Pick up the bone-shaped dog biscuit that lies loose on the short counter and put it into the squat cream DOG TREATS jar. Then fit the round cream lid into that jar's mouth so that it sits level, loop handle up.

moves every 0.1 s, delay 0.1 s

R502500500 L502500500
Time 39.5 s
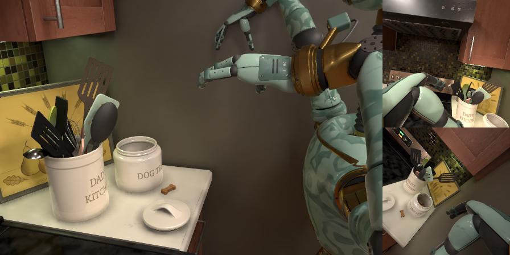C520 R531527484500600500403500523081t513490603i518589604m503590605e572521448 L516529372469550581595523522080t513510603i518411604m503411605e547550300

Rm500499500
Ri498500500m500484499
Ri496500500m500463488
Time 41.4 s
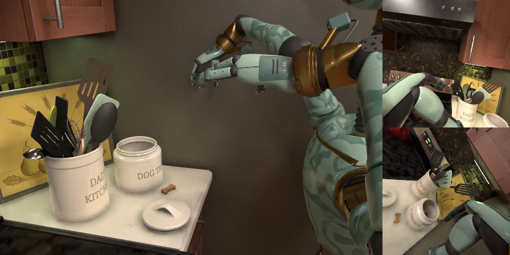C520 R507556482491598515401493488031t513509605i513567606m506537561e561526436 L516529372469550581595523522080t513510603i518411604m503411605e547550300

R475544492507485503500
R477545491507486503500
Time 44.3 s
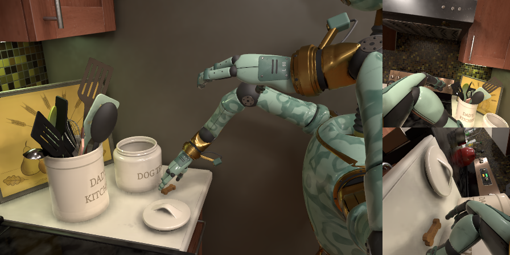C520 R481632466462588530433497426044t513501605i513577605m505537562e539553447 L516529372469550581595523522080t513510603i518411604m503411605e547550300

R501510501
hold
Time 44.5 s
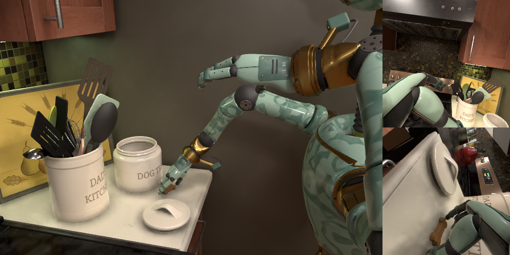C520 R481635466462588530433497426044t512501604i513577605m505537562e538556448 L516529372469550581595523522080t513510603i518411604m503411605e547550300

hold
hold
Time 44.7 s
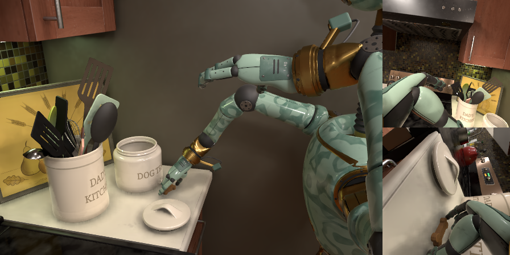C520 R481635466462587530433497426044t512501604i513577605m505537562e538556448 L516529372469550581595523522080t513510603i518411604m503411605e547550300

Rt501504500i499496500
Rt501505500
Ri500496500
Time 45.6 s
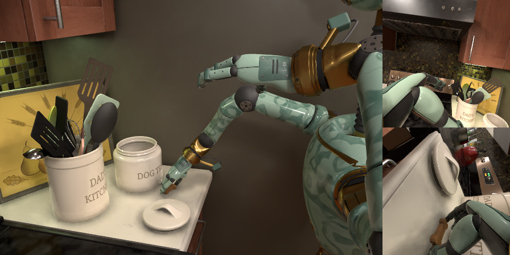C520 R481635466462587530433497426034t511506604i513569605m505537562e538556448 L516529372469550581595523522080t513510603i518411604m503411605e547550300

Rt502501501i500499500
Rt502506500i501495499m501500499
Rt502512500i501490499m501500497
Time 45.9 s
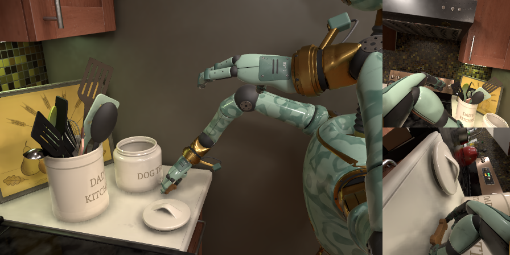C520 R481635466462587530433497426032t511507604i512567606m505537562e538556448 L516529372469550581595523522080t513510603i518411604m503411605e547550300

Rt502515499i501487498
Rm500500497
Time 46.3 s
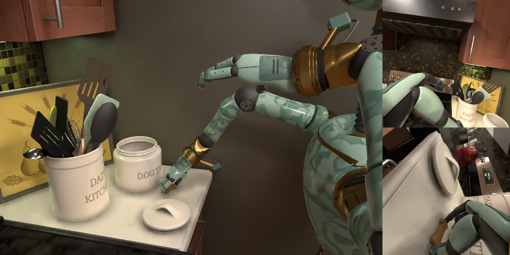C520 R481635466462587530433497426031t511508605i513566605m506537559e538556448 L516529372469550581595523522080t513510603i518411604m503411605e547550300

Rm500500497
R501500500
R501495500498503501500
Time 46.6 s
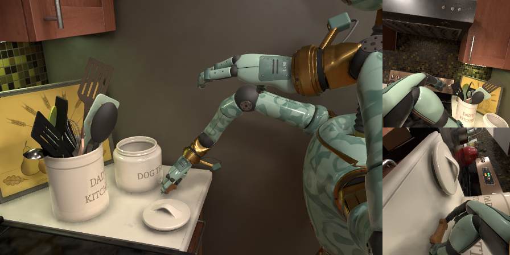C520 R481635466462587530433497426030t511509604i513566605m506537557e538556448 L516529372469550581595523522080t513510603i518411604m503411605e547550300

R501489500495506501500i501486498m500500498
R501482501493509501500
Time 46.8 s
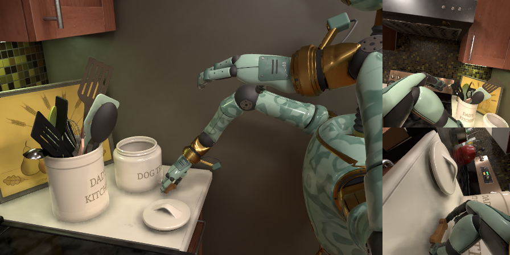C520 R481634466463588530431495428030t512509604i513566605m506537556e538556448 L516529372469550581595523522080t513510603i518411604m503411605e547550300

R502478501491512502500
R502475501490514502500m500501498
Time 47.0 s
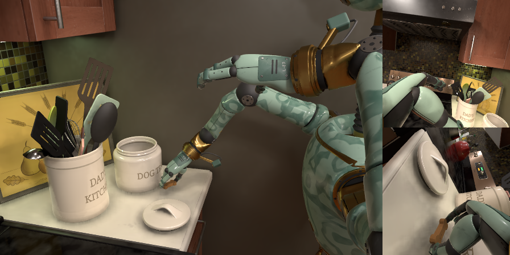C520 R480630466464589527426490434030t512509604i512566605m506537554e539553448 L516529372469550581595523522080t513510603i518411604m503411605e547550300

R502474501490514502500
R501475501490514502500
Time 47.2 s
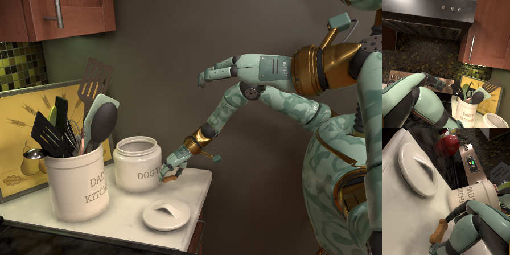C520 R481624466466591524419484443031t512509604i512566605m506538553e541549448 L516529372469550581595523522080t513510603i518411604m503411605e547550300

R501475501489515502500
R501475501489515502500
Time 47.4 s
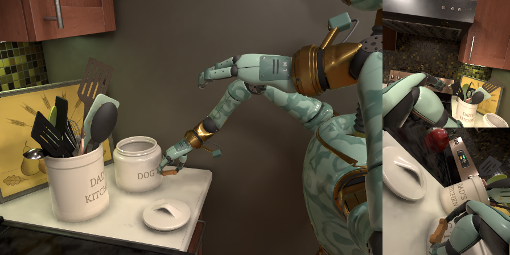C520 R481619466467592521414479454031t512509604i512566605m506538553e543545447 L516529372469550581595523522080t513510603i518411604m503411605e547550300

R501475501490514502500
R501474501490514502500
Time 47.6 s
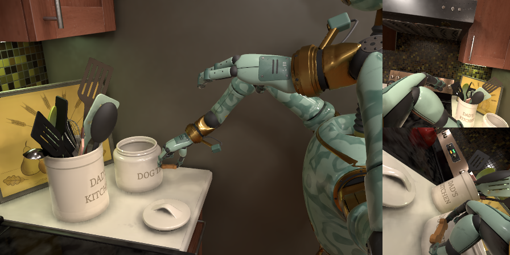C520 R481613466467593517410475466031t512509604i512566605m506538553e546541447 L516529372469550581595523522080t513510603i518411604m503411605e547550300

R502475502490515502500
R501477503490515502500
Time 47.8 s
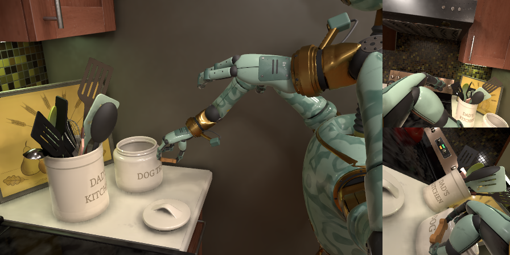C520 R480607466468594513407471478031t512509604i512566605m506538553e549537446 L516529372469550581595523522080t513510603i518411604m503411605e547550300

R498478503490514502500
R496481504489514502500
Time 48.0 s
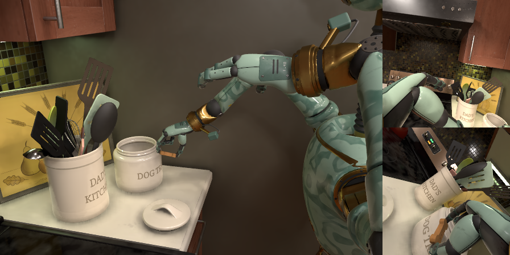C520 R480602466468594510405469491031t512509604i512566605m506538553e551534446 L516529372469550581595523522080t513510603i518411604m503411605e547550300

R495484505489514502500t500515499i502486498
R493487507490514502500
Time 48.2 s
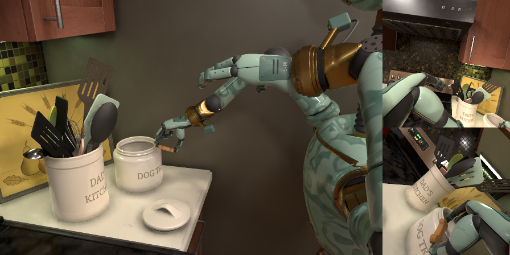C520 R479598467468594505406467504031t512509604i512566605m506538553e553532446 L516529372469550581595523522080t513510603i518411604m503411605e547550300

R491489508490515503500
R489492509490515502500
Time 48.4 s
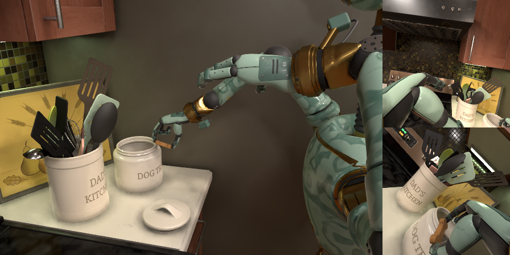C520 R477596469467594502407467516031t511509605i513566605m506538553e555532447 L516529372469550581595523522080t513510603i518411604m503411605e547550300

R487494510490514502500
R484497512490514502500
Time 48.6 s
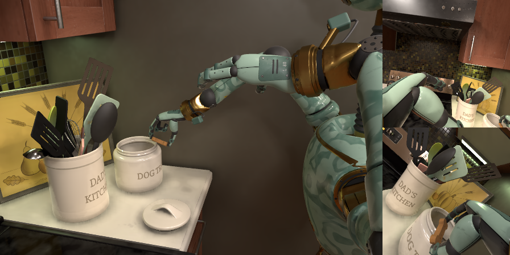C520 R474594470465594498410467529031t511509605i513566605m506538553e554532449 L516529372469550581595523522080t513510603i518411604m503411605e547550300

R483500512490514502500
R482501514490515503500
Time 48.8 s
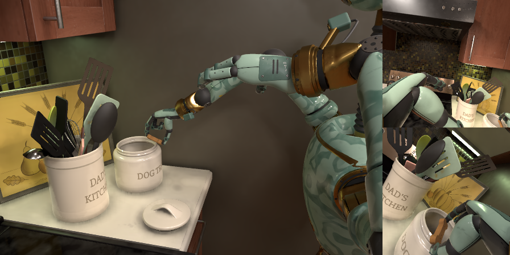C520 R470594473464593495414469541031t511509605i513566605m506538553e554534453 L516529372469550581595523522080t513510603i518411604m503411605e547550300

R481502514490515503500
R480503514490514502500
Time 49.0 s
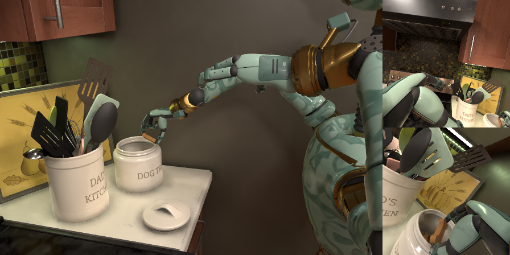C520 R465594475461592492420471553031t511509605i513566605m506538553e552538457 L516529372469550581595523522080t513510603i518411604m503411605e547550300

R481503514490514502500
R482503513491514503500
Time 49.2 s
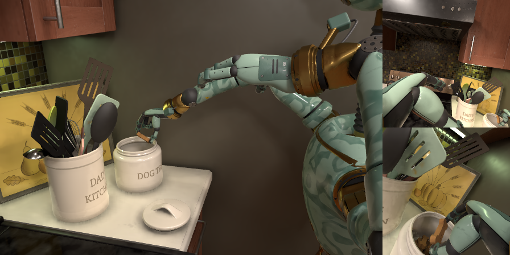C520 R460594478460591488427475563031t511509605i513566605m506538553e549543460 L516529372469550581595523522080t513510603i518411604m503411605e547550300

R484503511492513503500
R488502508494510502500
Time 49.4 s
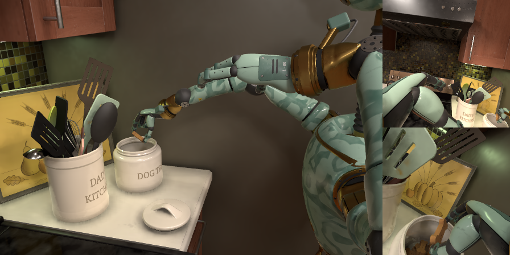C520 R456595481457589487434479572031t511509605i513566605m506538553e546549461 L516529372469550581595523522080t513510603i518411604m503411605e547550300

R493502506496506501500
R498501503497503501500
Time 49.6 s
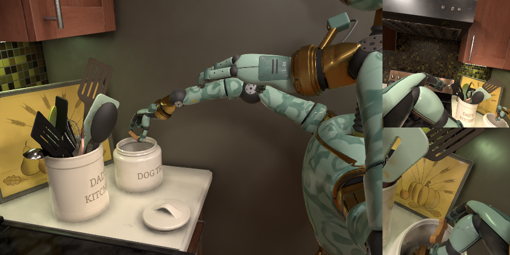C520 R453595483455588486439482577031t511509605i513566605m506538553e543555461 L516529372469550581595523522080t513510603i518411604m503411605e547550300

hold
hold
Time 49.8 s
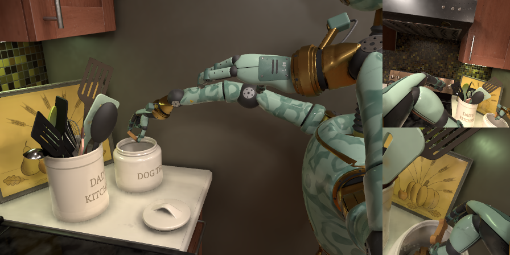C520 R452596483455588485441483579031t511509605i513566605m506538553e542558461 L516529372469550581595523522080t513510603i518411604m503411605e547550300

hold
R504500499
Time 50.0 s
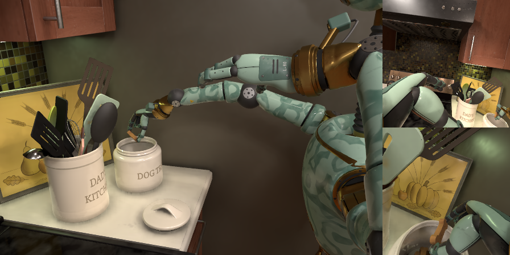C520 R452596484454588485441483579031t511509605i513566605m506538553e541558461 L516529372469550581595523522080t513510603i518411604m503411605e547550300

hold
R504505499t502515498
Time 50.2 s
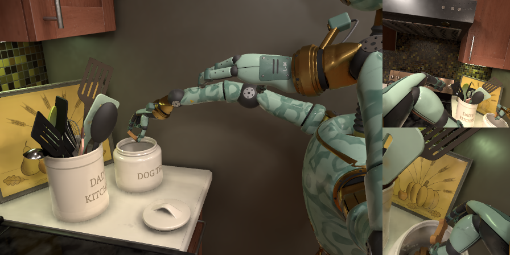C520 R452596483454588485441483579031t511509605i513566605m506538553e541558461 L516529372469550581595523522080t513510603i518411604m503411605e547550300

R504513499
R503521500
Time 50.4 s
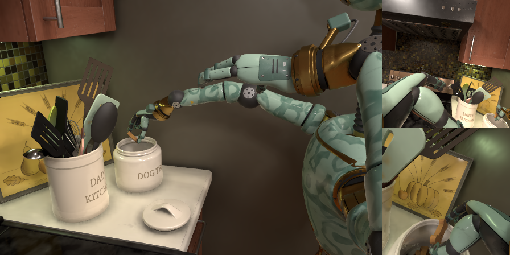C520 R452597483454588485441483579031t511509605i513566605m506538553e542558461 L516529372469550581595523522080t513510603i518411604m503411605e547550300

R503526499
R503528499
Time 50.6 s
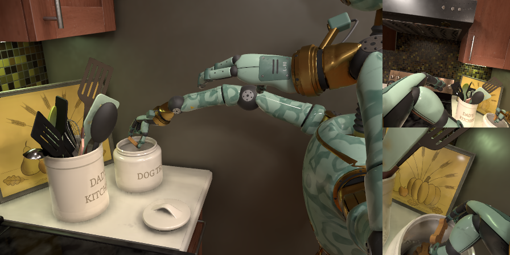C520 R452602483454588485441483579031t511509604i513566605m506538553e541560461 L516529372469550581595523522080t513510603i518411604m503411605e547550300

R504529499
R504526499
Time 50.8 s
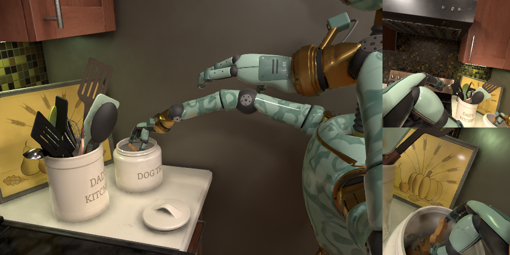C520 R452609483454588485441483579031t511509604i513566605m506538553e540562461 L516529372469550581595523522080t513510603i518411604m503411605e547550300

R504521499
R504514500
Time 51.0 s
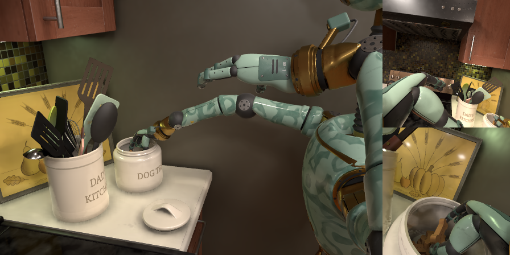C520 R452614483454588485441483579031t511509604i513566605m506538553e539565460 L516529372469550581595523522080t513510603i518411604m503411605e547550300

hold
R504501499
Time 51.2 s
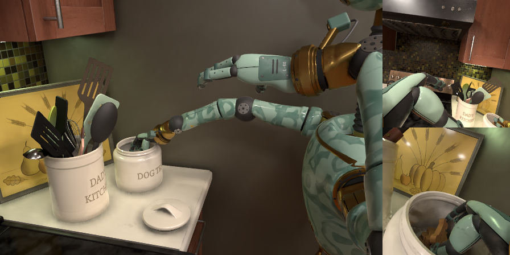C520 R452617483454588485441483579031t511509604i513566605m506538553e539568460 L516529372469550581595523522080t513510603i518411604m503411605e547550300

hold
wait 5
Re501507506
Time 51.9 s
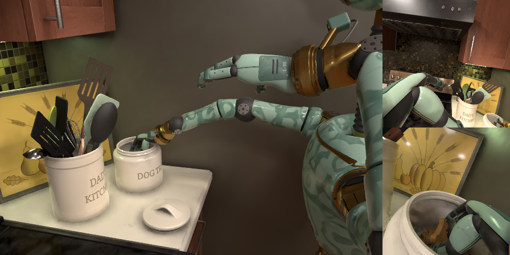C520 R452617483454588485441483579031t511509604i513566605m506538553e539568460 L516529372469550581595523522080t513510603i518411604m503411605e547550300

hold
Re502507506
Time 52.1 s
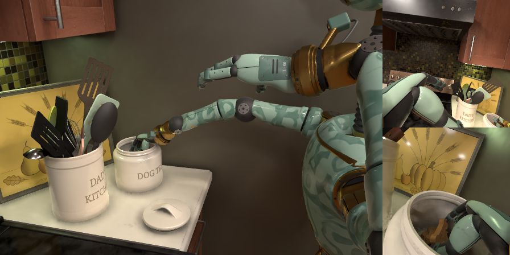C520 R452617483455588485440483578031t511509604i513566605m506538553e539568461 L516529372469550581595523522080t513510603i518411604m503411605e547550300

Re502508506
Re503509506
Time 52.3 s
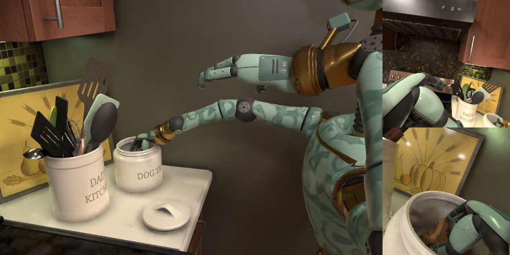C520 R452617483455588485441483579031t511509604i513566605m506538553e540569462 L516529372469550581595523522080t513510603i518411604m503411605e547550300

Re501509504
Rt501510499i500491499e500509503
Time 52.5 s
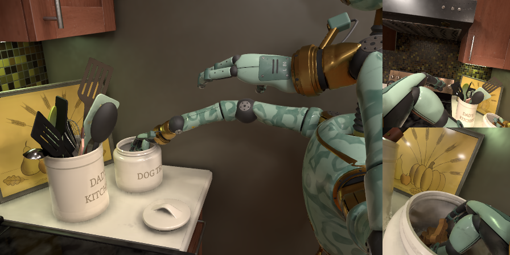C520 R452617483454588485441483579031t511509604i513566605m506538553e541571464 L516529372469550581595523522080t513510603i518411604m503411605e547550300

R504499499t500502500i500498500
Rt500499500i500501500
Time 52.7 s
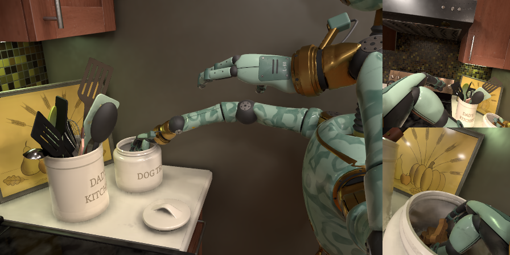C520 R452617483454588485441483579031t511509604i513566605m506538553e541572465 L516529372469550581595523522080t513510603i518411604m503411605e547550300

Rt500498500i500502500
R503499499t500497500i500503500
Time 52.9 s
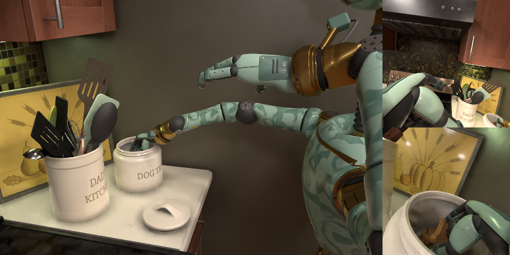C520 R452617483455588485441483579032t511508604i513568605m506538553e541572465 L516529372469550581595523522080t513510603i518411604m503411605e547550300

R503498499t500496500i500505500m500500501
Rt501497500i500505500m500499504
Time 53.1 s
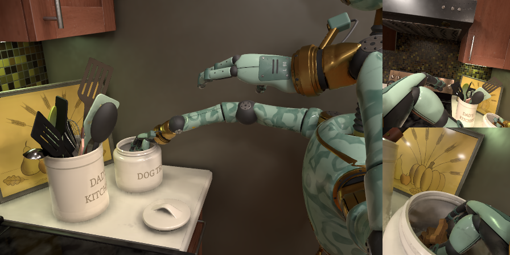C520 R452616483454588485441483579034t511506604i513569605m506538553e541572465 L516529372469550581595523522080t513510603i518411604m503411605e547550300

R504499499t501499500m500498506
R504495499m500499506
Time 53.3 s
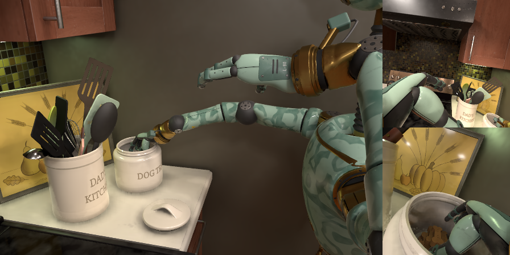C520 R452616483454588485441483579038t511504604i513572605m506538554e541572465 L516529372469550581595523522080t513510603i518411604m503411605e547550300

R504485499t501501500m500500505
R504473499m500500504
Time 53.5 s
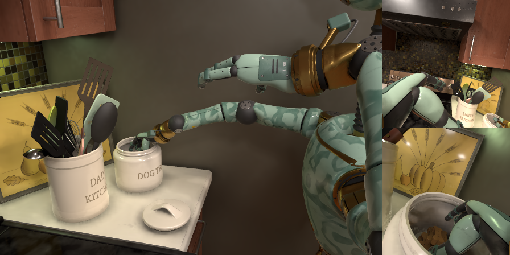C520 R452615483455588485441483579038t512504604i513574605m506536558e541571465 L516529372469550581595523522080t513510603i518411604m503411605e547550300

R504461499
R506455495500501500500
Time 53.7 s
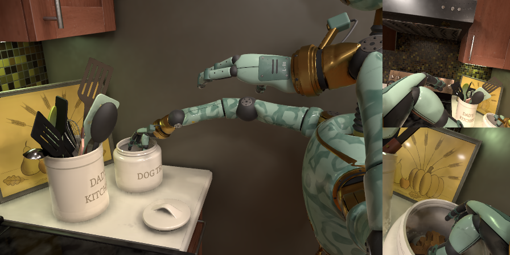C520 R452610483454588485441483579038t512505604i513574605m506537561e542568466 L516529372469550581595523522080t513510603i518411604m503411605e547550300

R510459482499505500500
R513469468499510501500
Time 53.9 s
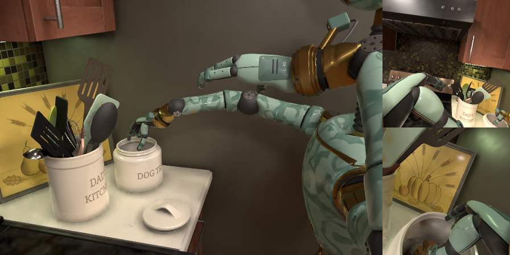C520 R452600483454588485441483579038t513505604i513574605m506536562e543563466 L516529372469550581595523522080t513510603i518411604m503411605e547550300

R516483456498514502500
R519494449497517502500
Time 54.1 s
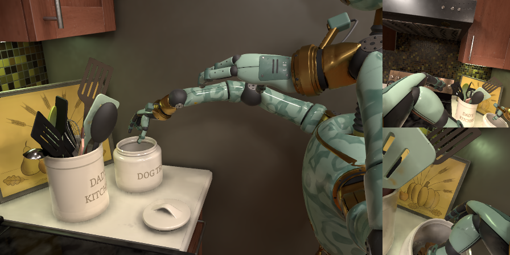C520 R454593476453587488447483583038t513505604i513574605m506536562e544556465 L516529373469550581595523522080t513510603i518411604m503411605e547550300

R520498447497518502500e493487472
R519499447498518502500e490494467
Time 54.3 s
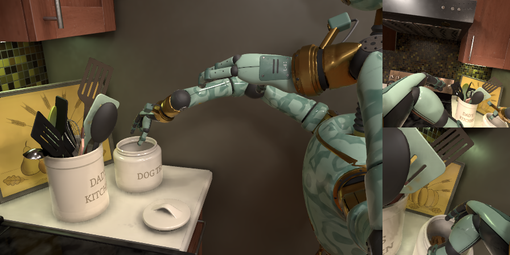C520 R458591465450586492458484589038t513505604i513574605m506536562e545550461 L516529372469550581595523522080t513510603i518411604m503411605e547550300

R519499447497518501500
R519500447496518501500
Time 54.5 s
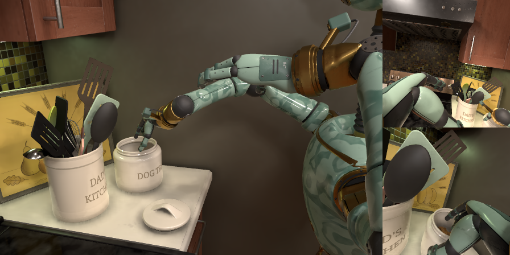C520 R462590454448585498471484594038t513505604i513574605m506536562e543548454 L516529372469550581595523522080t513510603i518411604m503411605e547550300

R520503450497518501500
R522508455497518502500
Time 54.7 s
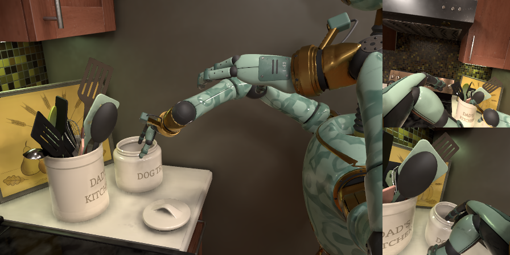C520 R465590443447585503484487598038t513505604i513574605m506536562e541547445 L516529372469550581595523522080t513510603i518411604m503411605e547550300

R525516463496519502500
R528525472496519501500
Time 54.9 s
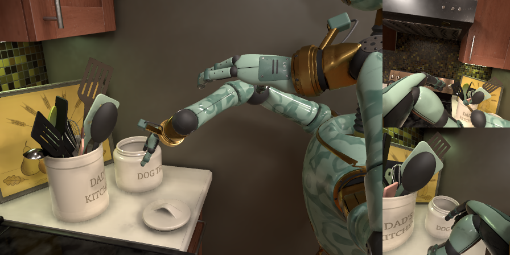C520 R469591433446584509498488599038t513505604i513574605m506536562e540549436 L516529372469550581595523522080t513510603i518411604m503411605e547550300

R530534483497519501500
R531539491497518502500
